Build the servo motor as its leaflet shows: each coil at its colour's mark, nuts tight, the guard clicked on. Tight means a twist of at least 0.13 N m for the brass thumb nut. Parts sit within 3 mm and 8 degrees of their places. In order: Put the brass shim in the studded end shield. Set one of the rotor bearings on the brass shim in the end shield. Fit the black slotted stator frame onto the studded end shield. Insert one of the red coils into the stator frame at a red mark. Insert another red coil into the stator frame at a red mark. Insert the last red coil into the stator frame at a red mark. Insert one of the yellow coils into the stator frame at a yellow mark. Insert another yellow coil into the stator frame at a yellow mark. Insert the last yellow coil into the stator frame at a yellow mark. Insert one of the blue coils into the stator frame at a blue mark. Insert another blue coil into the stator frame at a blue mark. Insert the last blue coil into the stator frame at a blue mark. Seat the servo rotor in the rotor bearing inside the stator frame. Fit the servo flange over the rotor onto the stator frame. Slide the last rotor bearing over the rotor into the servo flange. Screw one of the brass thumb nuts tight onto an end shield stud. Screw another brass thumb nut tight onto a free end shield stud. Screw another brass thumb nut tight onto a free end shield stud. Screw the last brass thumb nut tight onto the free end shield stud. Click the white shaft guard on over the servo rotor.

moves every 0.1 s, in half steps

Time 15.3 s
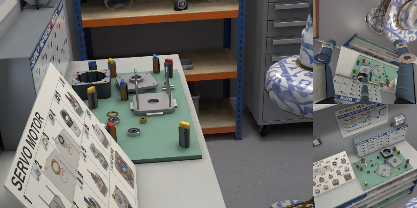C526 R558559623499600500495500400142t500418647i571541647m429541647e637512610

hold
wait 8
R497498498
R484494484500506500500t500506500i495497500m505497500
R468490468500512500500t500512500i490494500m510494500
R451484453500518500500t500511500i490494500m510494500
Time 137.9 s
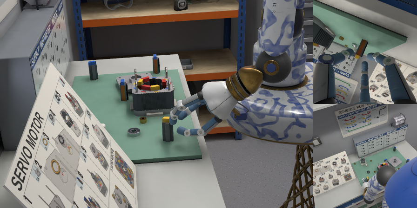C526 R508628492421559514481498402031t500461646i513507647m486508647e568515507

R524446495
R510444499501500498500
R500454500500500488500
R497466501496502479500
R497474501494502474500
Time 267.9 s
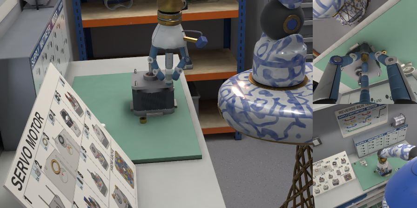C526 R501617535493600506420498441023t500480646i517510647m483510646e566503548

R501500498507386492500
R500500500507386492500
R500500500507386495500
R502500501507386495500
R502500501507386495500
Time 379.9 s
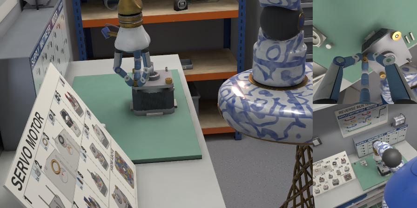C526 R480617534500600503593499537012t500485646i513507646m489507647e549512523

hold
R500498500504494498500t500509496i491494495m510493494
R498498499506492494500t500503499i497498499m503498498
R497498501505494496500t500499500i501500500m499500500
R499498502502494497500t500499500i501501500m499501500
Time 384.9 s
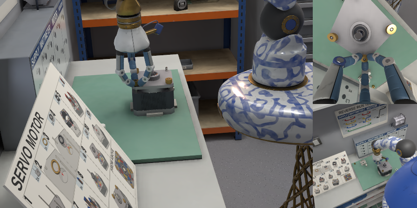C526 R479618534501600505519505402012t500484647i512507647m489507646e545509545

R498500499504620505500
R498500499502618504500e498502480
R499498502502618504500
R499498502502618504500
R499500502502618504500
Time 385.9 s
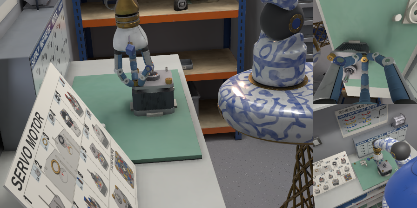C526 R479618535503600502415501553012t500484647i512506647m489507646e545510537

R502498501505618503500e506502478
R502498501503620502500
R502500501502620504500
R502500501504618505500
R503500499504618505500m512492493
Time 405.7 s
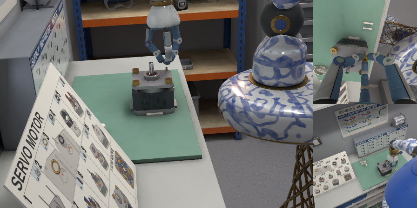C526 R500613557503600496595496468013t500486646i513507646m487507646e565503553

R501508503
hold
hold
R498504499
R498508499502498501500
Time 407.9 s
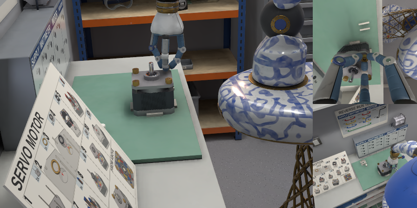C526 R500617557493600497581503441013t500485647i513506646m487506646e567503553

R499502497496604495500i492496496m509495495
R501500498496614495500
R500502500496616495500
R500502500496616495500
R501500498496618495500
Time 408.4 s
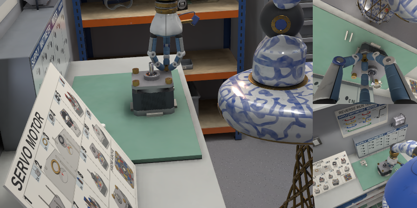C526 R500617557495600498497498400013t500485647i513506646m488506646e566503553

R500502500494618494500
R500502500494616494500
R501502498496616495500
R501502498496616495500
R500500500495616497500i491497496m508494495
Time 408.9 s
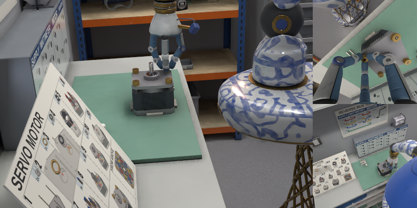C526 R500617557496600497406496467013t500485646i513506646m488507646e565503553

R500502500495616497500
R500502500496616495500
R500500500494616494500
R500500500495616497500
R500502500495616497500
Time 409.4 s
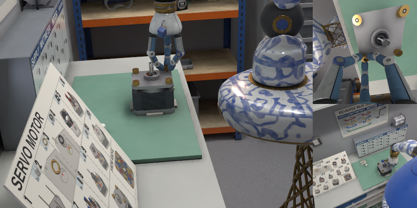C526 R500617557496600496426500567013t500485646i513506646m488507646e566503553

R500502500496616495500
R500500500496616495500
R500500500496616495500
R500500500495616497500
R500502500496616495500
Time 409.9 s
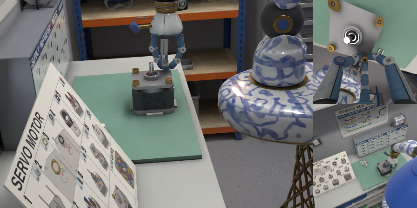C526 R500617557495600496525505597013t500485646i513506646m488507646e566503553

R503502499496616495500
R501500498496616495500t500509496m507493496
R501500498496612495500
R500502500498592496500
R500502500498566499500
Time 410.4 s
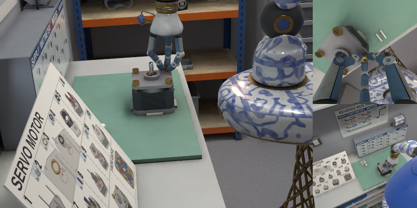C526 R500617557495600496595506531013t500485646i513506646m488506646e566503553

R503500499498536499500
hold
hold
R502500501498494503500t500507497i493498497m505496497
R502500501497490505500t500502499i498499499m502499499
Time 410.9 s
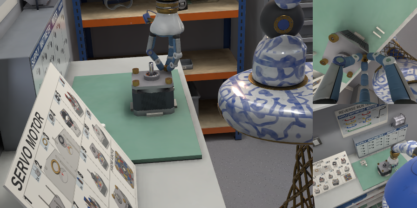C526 R500617557493600496598507516013t500485647i513506646m488506646e567503553

R502500501498492503500t500499500i501500500m499500500
R500500500499492502500t500499500i501501500m499501500
R500500500500474500500t500499500i502501500m498501500
R500498500503448502500t500498500i502501500m498501500
R500498500505416503500i502501500m498501500
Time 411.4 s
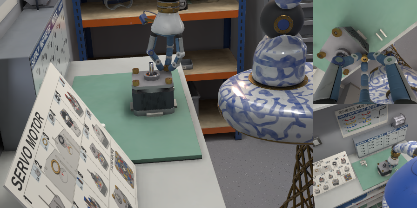C526 R501617557493600494594509532018t500482647i515507646m486507646e568503553

R500500500506394506500t500498499
R497500501506384506500i501501500m499502500
R499500502508382507500i501502500
R500500500507382508500m499502500
R500500500505382507500
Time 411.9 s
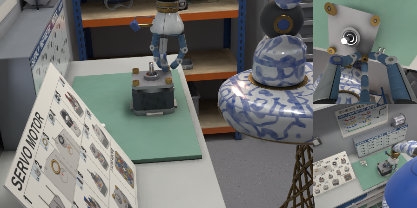C526 R500617557493600495523507597022t500480646i517509646m484509646e567503553

R498500499506382506500
R497500501506382506500
R500500500506382506500
R500498500508382507500
R498498499507382508500
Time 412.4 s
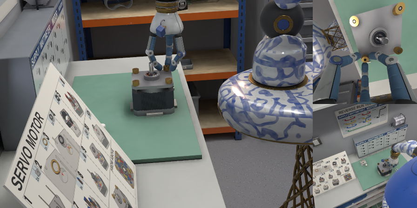C526 R500617557494600494424499565023t500480646i517510646m483510646e567503553

R498500499505382507500
R500500500506382506500
R501500498508382507500
R501500498508382507500
R500500500508382507500
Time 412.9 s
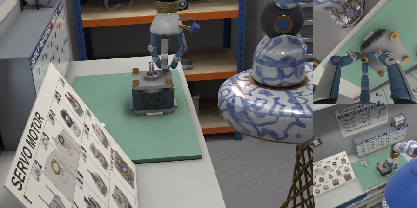C526 R500617557494600495413492452023t500480646i517510646m483510646e567503553

R500500500506382506500
R500500500506380506500
R500500500508380507500
R502500501507382508500
R502498501505382507500
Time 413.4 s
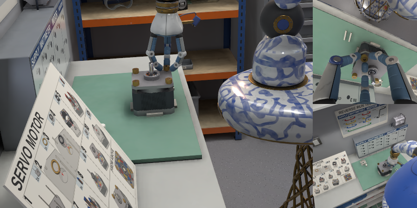C526 R500617557493600495505496400023t500480646i517510646m483510646e567503553

R502498501506382506500
R500500500508382507500
R500500500508386507500
R502500501506406506500
R502502501504430505500
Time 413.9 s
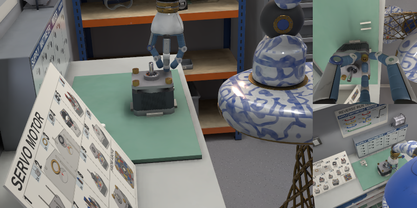C526 R500617557493600495588504453023t500480646i517510646m483510646e567503553

R500502500501462503500
R500500500
R500498500500498500500
hold
R500500500t500502500i498499500m501499500
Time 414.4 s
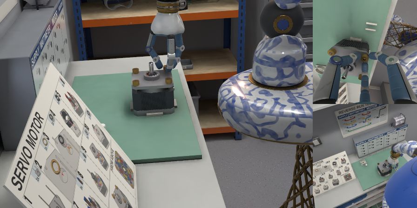C526 R501617557493600495595505469023t500480646i517510646m483510646e567503553

R500502500503504499500t500504500i496498500m503498500
R500500500503508499500
R501500498504510498500t500504500i496498500m503498500
R501500498504512498500t500499500i496498500m503498500
R501500498501530498500i496498500m503498501
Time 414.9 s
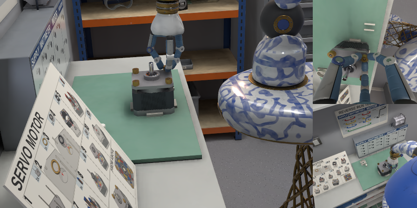C526 R500617557494600498592505462016t500483647i513508647m487508646e567503552

R501500498499554497500i500500499m503498501
R498500499498582496500t500501500i498499499m501500500
R497500498498604496500t500506498i493497497m505497497
R498500499497616498500t500510496i488494494m509493493
R497500501497620498500t500512494i486492492m512491491
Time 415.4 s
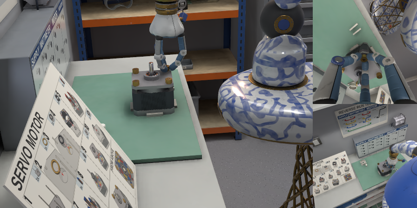C526 R500617556495600499548502412014t500483647i512506647m489508647e566503552

R497500501496620495500m511491492
R497498501496618495500t500511495
R497498501497618498500
R499498502497618498500m511490493
R499498502496620495500
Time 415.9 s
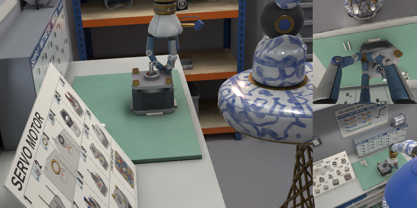C526 R500617556497600499435497424012t500484646i511506646m489508646e565503552

R499500502496620495500
R501500503495618497500
R501498503497618498500
R501498503498618496500
R502498504496618495500
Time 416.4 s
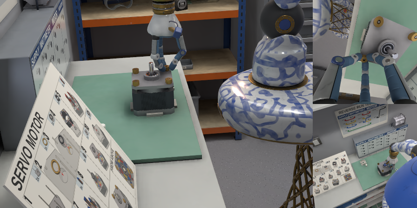C526 R500617557498600498403499524012t500484646i511506646m489508646e564503553

R503498502495618497500
R503498502497620498500i487493493m510489492
R504498500497620498500
R503498499496618495500
R503498499496618495500
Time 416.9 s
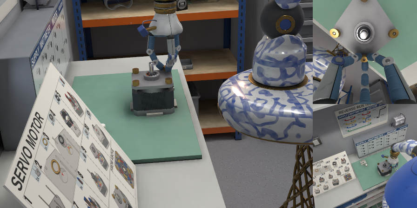C526 R500617558497600496478504598012t500484646i511506646m489507646e565503553

R504498498498618496500
R504498498497618498500
R504498498497618498500
R502498497496618495500
R502498497496614495500
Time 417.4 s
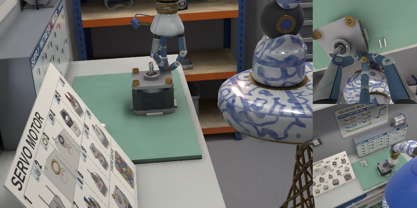C526 R501617557495600496577506563012t500483646i511506646m489506645e566503552

R499498497497594498500
R499498497498568499500
R499498497500538500500
R499498497500514500500
hold
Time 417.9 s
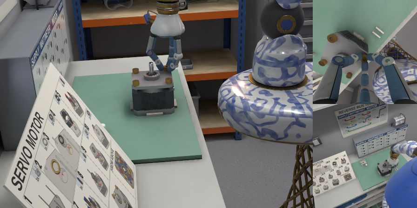C526 R501617557494600497599506514012t500483646i511506646m489506645e567503552

hold
R500498500497494501500t500505498i494496497m505495497
R499498502495490504500t500499500i499500500m501500500
Ri501500500m499500500
R498498499499492502500t500498500i502501500m499500500
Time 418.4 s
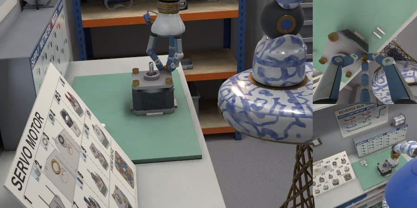C526 R501617557492600495598508518015t500482647i512507647m488508646e567503553

R498498499502472501500m498500499
R498496499503446502500t500498499i502501499m498500499
R498498499504416505500t500500499
R500500500504394505500
R499500502506384506500t500501500
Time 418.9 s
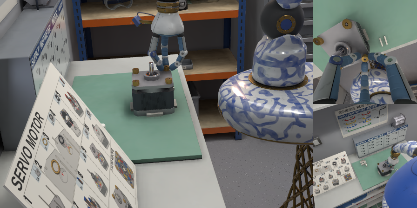C526 R500617557493600494571509570019t500481646i515509646m485508645e567503553

R499500502508382507500
R500500500508382507500i501500500m500501500
R500500500506382506500t500500501i502501501m499501501
R498500499506382506500t500499501m498502501
R498500499506382506500
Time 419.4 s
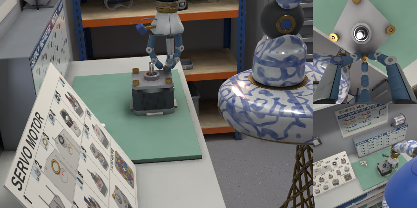C526 R500617557494600495470503595021t500481647i516509647m485509646e567503553

R500498500506382506500
R500498500505382507500
R500500500505382507500
R500500500506382506500
R498500499508382507500
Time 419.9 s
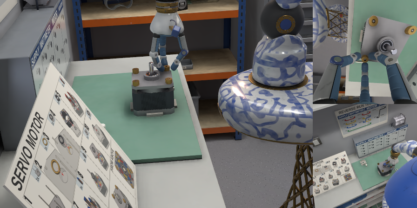C526 R500617557494600495401495516022t500481647i516509647m483510646e566503553

R498500499508382507500
R500500500506380506500
R500498500506380506500
R500498500507382508500
R501500498507382508500
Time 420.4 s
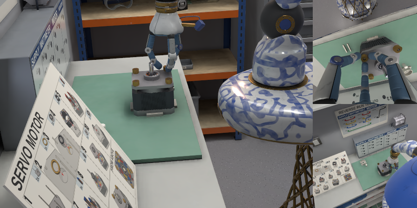C526 R500617557494600495442493419022t500481647i516509647m483510646e567503553

R503500499506382506500
R502500501506382506500
R500500500508382507500
R500500500508382507500
R500500500508382507500
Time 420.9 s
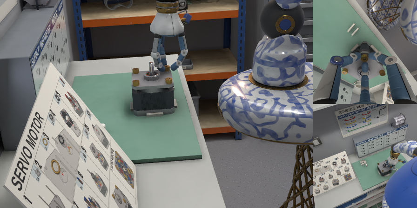C526 R500617557494600495546499411022t500481647i516509647m483510646e567503553

R502500501506386506500
R502500501506404506500
R500502500504428505500
R500502500501460503500
hold
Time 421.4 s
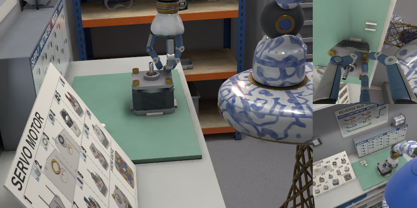C526 R500617557493600495595505468022t500481647i516509647m483510646e567503553

hold
hold
R502500501503504499500t500505500i495497500m504498501
R502500501504508498500
R501500498504508498500t500506500m504497500
